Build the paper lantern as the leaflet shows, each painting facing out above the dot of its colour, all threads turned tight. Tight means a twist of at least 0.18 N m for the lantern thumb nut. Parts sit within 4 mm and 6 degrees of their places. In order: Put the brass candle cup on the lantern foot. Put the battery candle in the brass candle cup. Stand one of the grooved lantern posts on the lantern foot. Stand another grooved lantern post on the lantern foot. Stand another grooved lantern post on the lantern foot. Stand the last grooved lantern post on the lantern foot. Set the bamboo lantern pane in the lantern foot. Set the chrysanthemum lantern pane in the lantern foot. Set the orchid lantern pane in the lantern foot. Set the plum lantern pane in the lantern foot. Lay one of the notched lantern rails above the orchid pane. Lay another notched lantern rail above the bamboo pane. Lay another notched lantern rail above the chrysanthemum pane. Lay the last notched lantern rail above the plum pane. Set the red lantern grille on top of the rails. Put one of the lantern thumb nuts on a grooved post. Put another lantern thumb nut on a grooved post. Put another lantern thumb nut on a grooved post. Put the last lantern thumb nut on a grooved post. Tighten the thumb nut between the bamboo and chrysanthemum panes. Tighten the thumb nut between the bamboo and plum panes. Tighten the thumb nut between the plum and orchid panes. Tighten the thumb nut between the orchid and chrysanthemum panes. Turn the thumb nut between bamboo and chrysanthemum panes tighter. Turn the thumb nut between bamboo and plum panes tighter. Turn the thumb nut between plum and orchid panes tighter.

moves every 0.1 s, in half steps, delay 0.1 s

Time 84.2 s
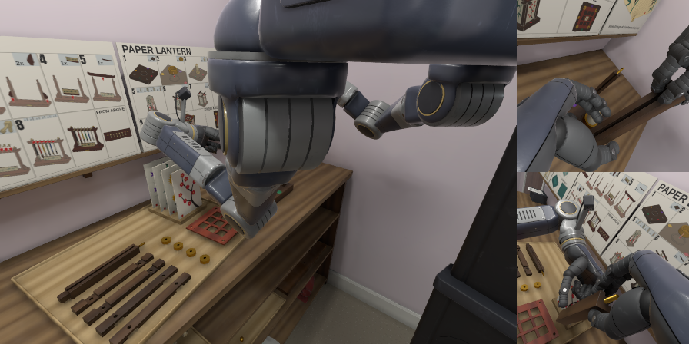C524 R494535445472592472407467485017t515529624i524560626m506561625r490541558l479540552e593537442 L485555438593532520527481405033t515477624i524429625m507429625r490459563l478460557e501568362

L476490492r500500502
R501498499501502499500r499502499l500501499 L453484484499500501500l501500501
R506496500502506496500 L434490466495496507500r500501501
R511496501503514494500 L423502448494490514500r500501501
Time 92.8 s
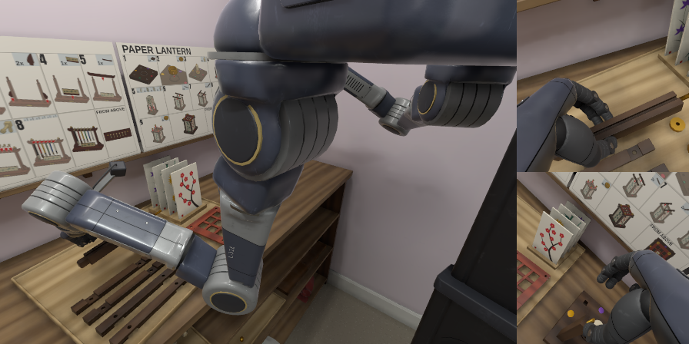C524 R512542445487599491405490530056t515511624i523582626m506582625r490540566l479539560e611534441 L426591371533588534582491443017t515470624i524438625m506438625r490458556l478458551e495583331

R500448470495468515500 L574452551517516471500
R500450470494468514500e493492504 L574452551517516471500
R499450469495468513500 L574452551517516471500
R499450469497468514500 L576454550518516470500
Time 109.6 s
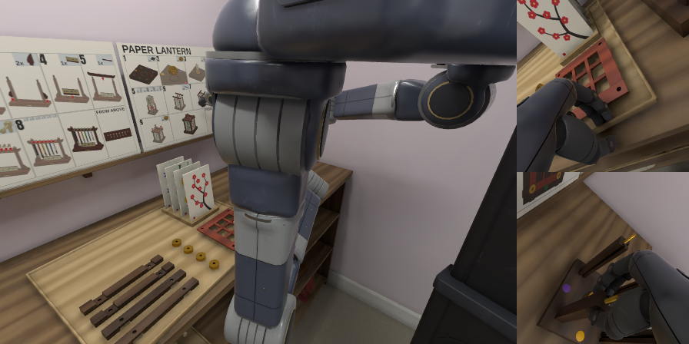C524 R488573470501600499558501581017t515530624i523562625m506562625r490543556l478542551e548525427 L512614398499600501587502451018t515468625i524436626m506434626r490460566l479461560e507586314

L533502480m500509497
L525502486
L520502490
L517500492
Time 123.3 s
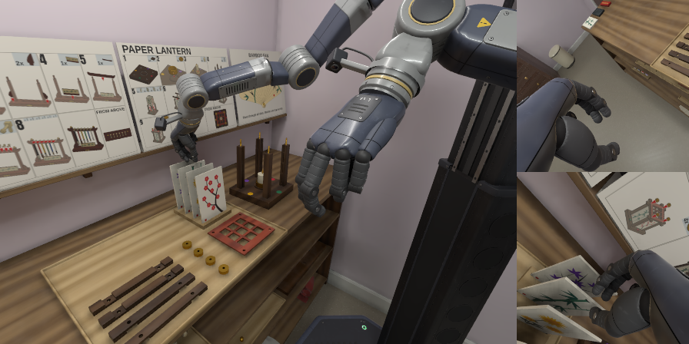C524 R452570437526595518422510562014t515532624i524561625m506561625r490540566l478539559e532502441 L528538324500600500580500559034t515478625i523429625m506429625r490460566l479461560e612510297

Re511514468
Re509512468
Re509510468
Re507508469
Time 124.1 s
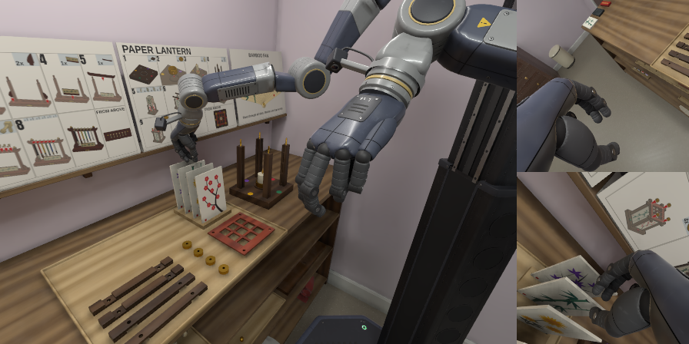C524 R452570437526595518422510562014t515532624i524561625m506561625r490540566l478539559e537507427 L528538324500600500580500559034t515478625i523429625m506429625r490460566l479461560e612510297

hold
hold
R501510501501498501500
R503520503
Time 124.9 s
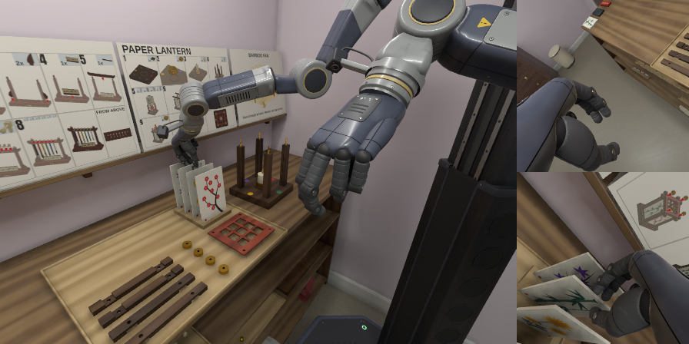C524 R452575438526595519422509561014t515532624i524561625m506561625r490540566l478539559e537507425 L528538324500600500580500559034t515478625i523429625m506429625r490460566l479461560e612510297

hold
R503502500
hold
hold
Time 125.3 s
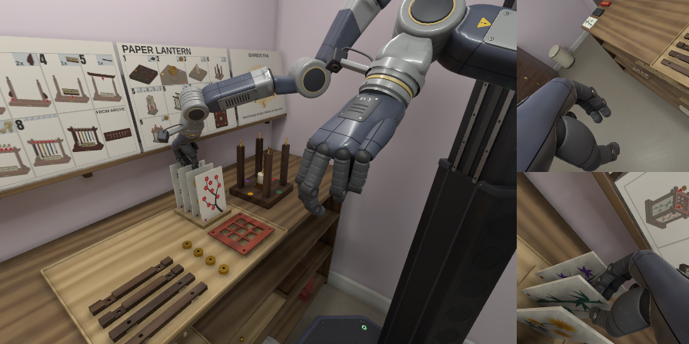C524 R452577438525595519421509561014t515532624i524561625m506561625r490540566l478539559e536507425 L528538324500600500580500559034t515478625i523429625m506429625r490460566l479461560e612510297

Rt501506500i498496500m498496500
Rt501508500m498495500
Rt501508500i498496500m499495500
Ri499496499m499494498
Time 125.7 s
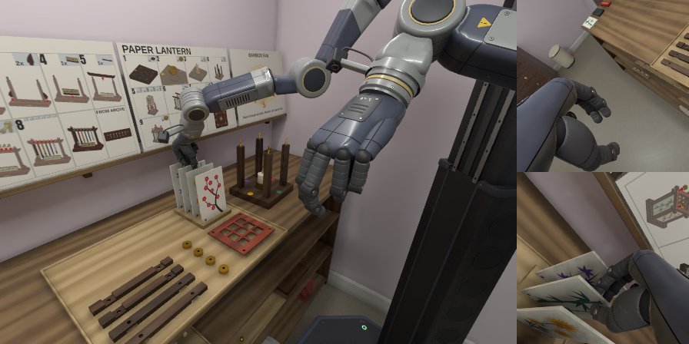C524 R452578438525595519421509561005t516538624i522558625m505557625r490540566l478539559e536507425 L528538324500600500580500559034t515478625i523429625m506429625r490460566l479461560e612510297

Ri499495499m500494498
Rt500504498i499495499m500493497
Rt500505498i499495499m500493497
Rt500506497i500494498m500493496
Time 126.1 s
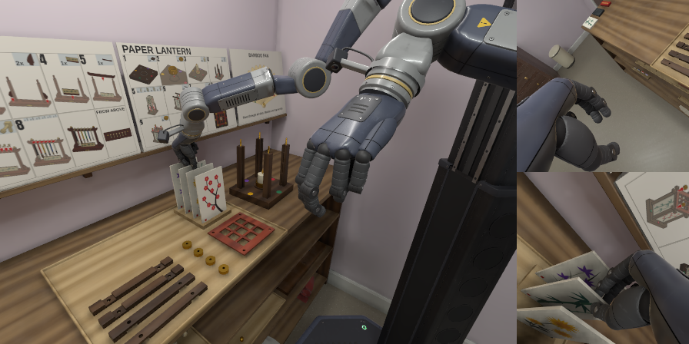C524 R452578438526595519421509561001t516538625i521554625m504554624r490540566l478539559e536507425 L528538324500600500580500559034t515478625i523429625m506429625r490460566l479461560e612510297

Rt500510497i500493498m500492496
Rt500513496i500492497
Rt500515495i499493497m501493496
hold
R503494500
R501472499
R500446500
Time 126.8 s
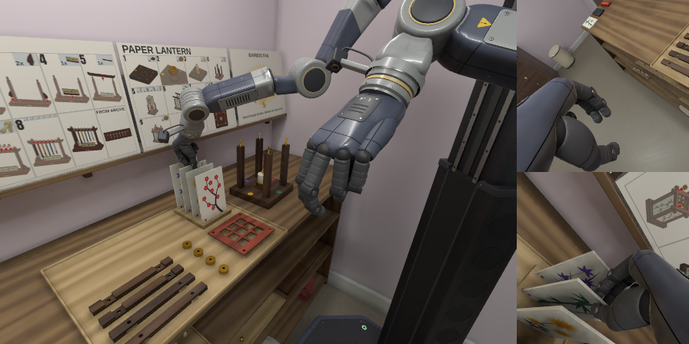C524 R452577438525595519421509561000t515538624i521552625m504552624r490540566l478539559e536507425 L528538324500600500580500559034t515478625i523429625m506429625r490460566l479461560e612510297

R501420501501500499500
R504404502
R506398500t499506498i500498499m501501500
R508398503500500500500t499509498i501498499m501501501
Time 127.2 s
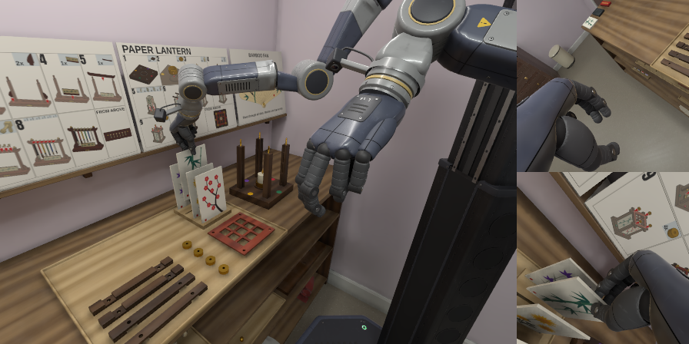C524 R452561438526595519421509561000t515538624i521553625m504552623r490540566l478539559e538508425 L528538324500600500580500559034t515478625i523429625m506429625r490460566l479461560e612510297

R521400508t500511497
R535406514t500513496i501496498m500498499
R551416521t501515495i499494498m500495498
R564426525500498500500t501515494i498492497m500492496
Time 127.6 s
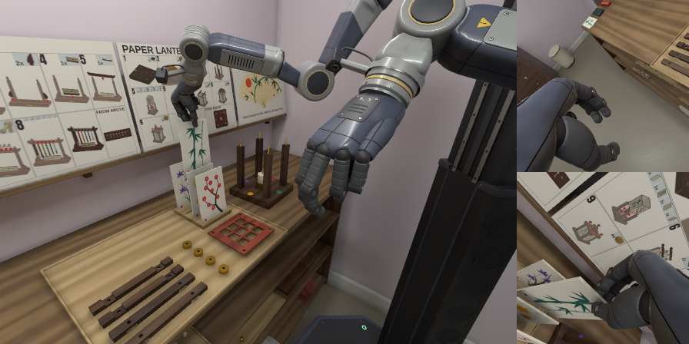C524 R456540439525595519421508561000t515540624i522555625m505555625r490540566l478539559e539509426 L528538324500600500580500559034t515478625i523429625m506429625r490460566l479461560e612510297

R574434527
R579438530
R578442532503500500500t499501499i500494498m500496498
R579444533t499502499i500492497m500495497
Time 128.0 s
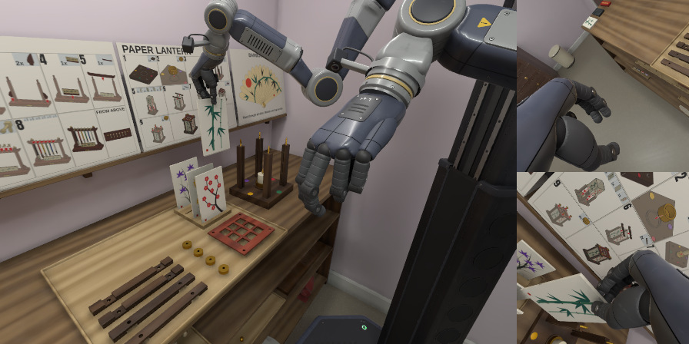C524 R471525445524595519421508560000t515541624i521555625m504554625r490540566l478539559e546513428 L528538324500600500581500559034t515478625i523429625m506429625r490460566l479461560e612510297

R585452533500498500500t499504498i500492497m500493496
R589464535500498500500t499508497i500492496m500493496
R593478537t500512496i499493497
R595490538500500500500t501516495m500495498
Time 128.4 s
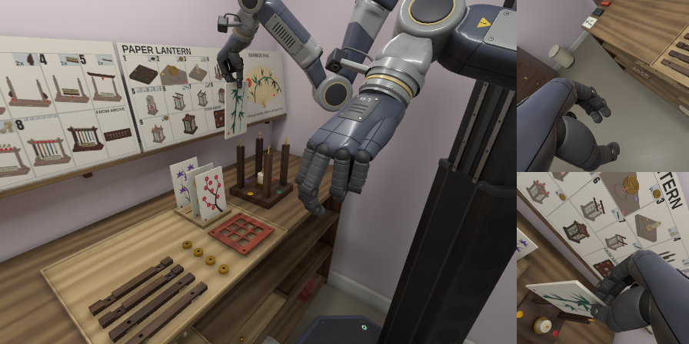C524 R489514452522595520420506559000t514537625i521551624m504551623r490540566l478539559e555517430 L528538324500600500580500559034t515478625i523429625m506429625r490460566l479461560e612510297

R596500540501498501500
R596506540
R592512535
R582518531500500500500
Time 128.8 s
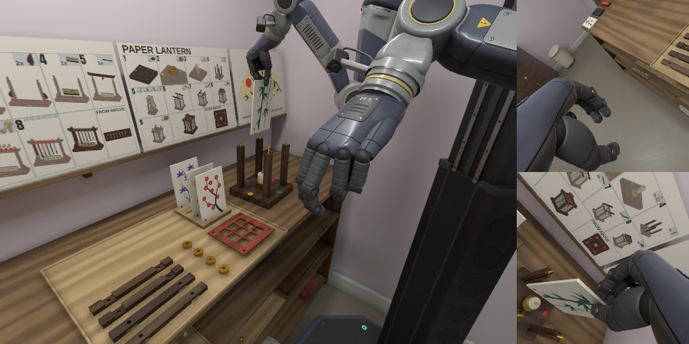C524 R510514461521595521419505558000t514538624i521552624m503552623r490540566l478539559e571520429 L528538324500600500581500559034t515478625i523429625m506429625r490460566l479461560e612510297

R553528519
R524534508
R507524502
hold
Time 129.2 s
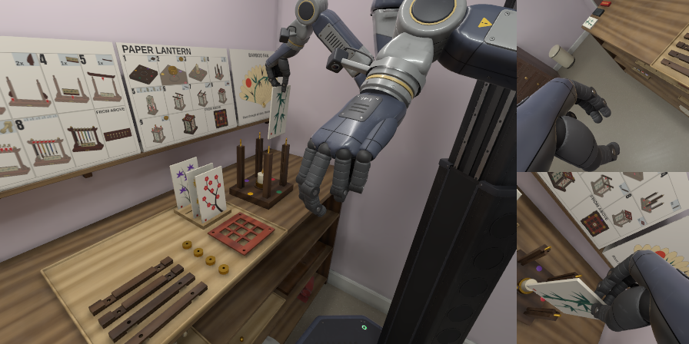C524 R522519465521595521419505558000t514538624i521552624m503552623r490540566l478539559e587520426 L528538324500600500580500559034t515478625i523429625m506429625r490460566l479461560e612510298

hold
hold
R500506503497496497500
R498514504495492494500
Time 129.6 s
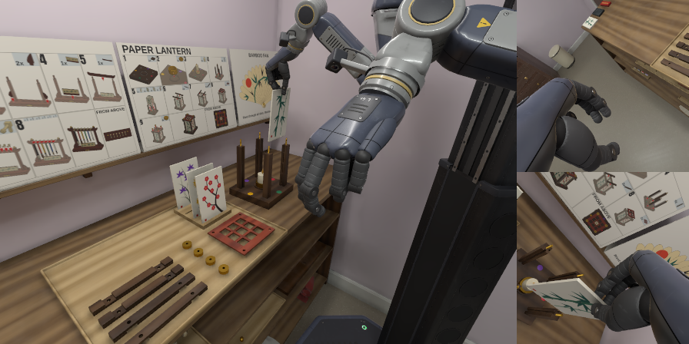C524 R522521465521595521419505558000t514538624i521552624m503552623r490540566l478539559e589520426 L528538324500600500580500559034t515478625i523429625m506429625r490460566l479461560e612510298

R499522501
R500528500499500499500
R503528500
R503524500
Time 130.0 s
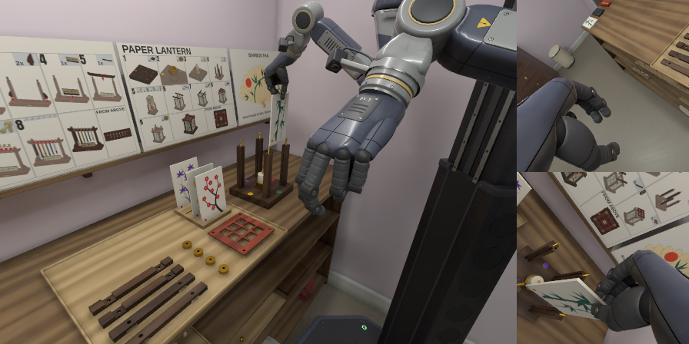C524 R521525465524595519417509556000t514538624i521552624m503552623r490540566l478539559e590520425 L528538324500600500581500559034t515478625i523429625m506429625r490460566l479461560e612510298

R503514500
hold
hold
hold
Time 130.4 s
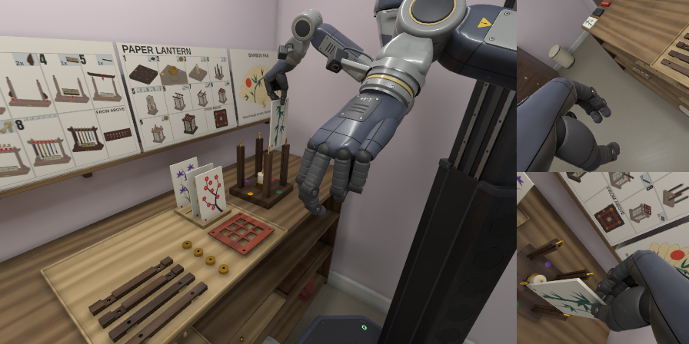C524 R521529465524595519418509556000t514538624i521552624m503552623r490540566l478539559e593520425 L528538324500600500580500559034t515478625i523429625m506429625r490460566l479461560e612510298

R501498499499498499500
R504500499
R503502500
R503506500
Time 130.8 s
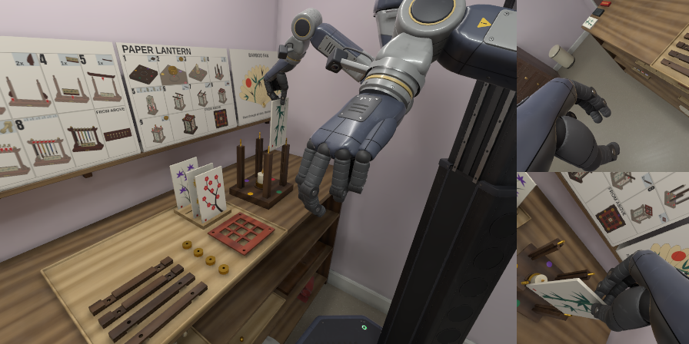C524 R522529465524595519417510555000t514538624i521552624m503552623r490540566l478539559e593520425 L528538324500600500580500559034t515478625i523429625m506429625r490460566l479461560e612510298

R503508500
R503510500
R503512500
R501508499
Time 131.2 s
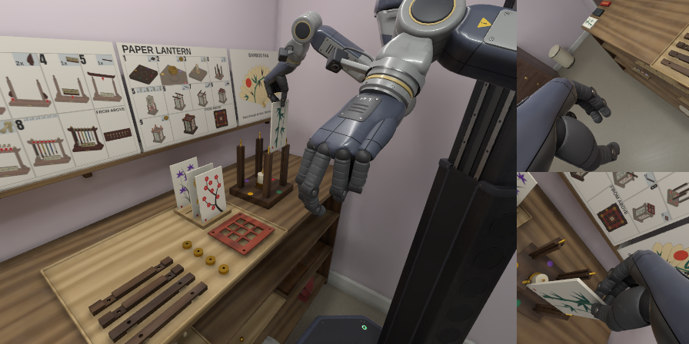C524 R522531465524595519417510555000t514538624i521552624m503552623r490540566l478539559e594519424 L528538324500600500580500559034t515478625i523429625m506429625r490460566l479461560e612510298

hold
hold
R501500501
R501502501
R501514501
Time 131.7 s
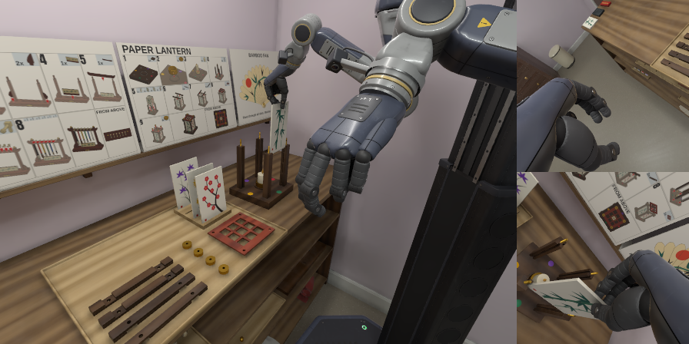C524 R522532465524595519417510555000t514538624i521552624m503552623r490540566l478539559e595519424 L528538324500600500580500559034t515478625i523429625m506429625r490460566l479461560e612510298

R503530500
R503548500
R501562499
R501568499500502500500
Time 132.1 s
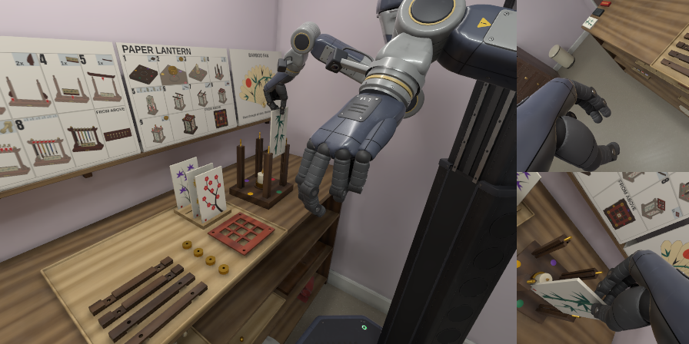C524 R521538465524595519417510555000t514538624i521552624m503552623r490540566l478539559e599518423 L528538324500600500580500559034t515478625i523429625m506429625r490460566l479461560e612510298

R503568500
R503568500
R503570500
R500570500
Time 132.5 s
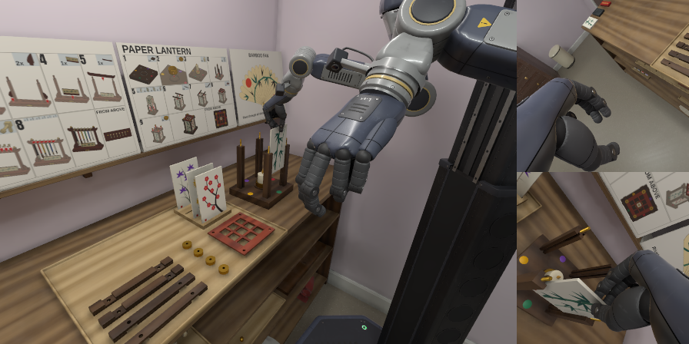C524 R522554465525595519418511556000t514538624i521552624m503552623r490540566l478539559e605516422 L528538324500600500580500559034t515478625i523429625m506429625r490460566l479461560e612510298

R500566500
R501552499
R501538499
R503526500
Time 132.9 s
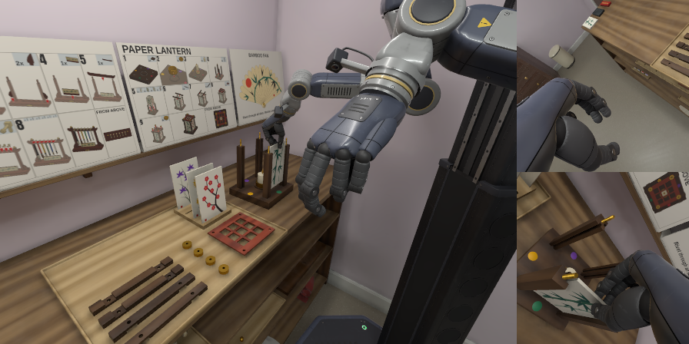C524 R522568465525595519418511556000t514538624i521552624m503552623r490540566l478539559e606516422 L528538324500600500580500559034t515478625i523429625m506429625r490460566l479461560e612510298

R501518501
R501510501
hold
R501500499499500501500t500505499i500499500m501500500
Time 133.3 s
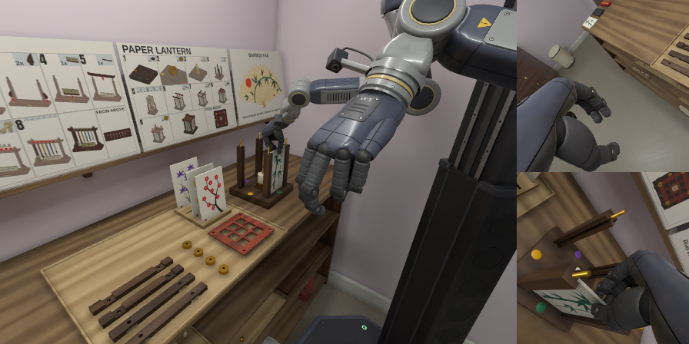C524 R522572466525595519418510556000t514538624i521552624m503552623r490540566l478539559e606516422 L528538324500600500580500559034t515478625i523429625m506429625r490460566l479461560e612510298

Rt500508498m501501500
Rt501511497i501498499
Rt501509497
Rt500502500i500498500
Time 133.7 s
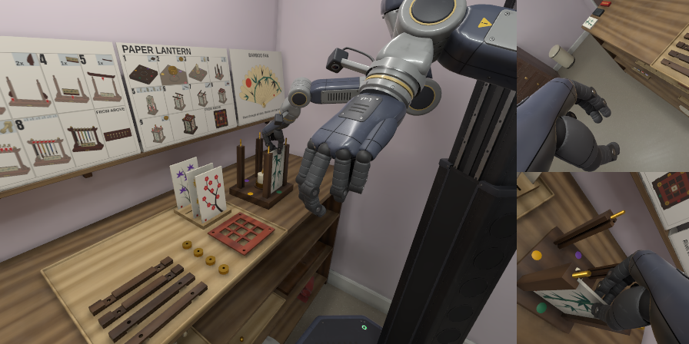C524 R522572465524595518418510556000t514539625i521554625m504554624r490540566l478539559e606516422 L528538324500600500581500559034t515478625i523429625m506429625r490460566l479461560e612510298

Rt500498500i499500500m500499500
Rt500496500i499501500m499501500
Rt500496500i499503500m499503500
Rt500495500i499504500m499504500
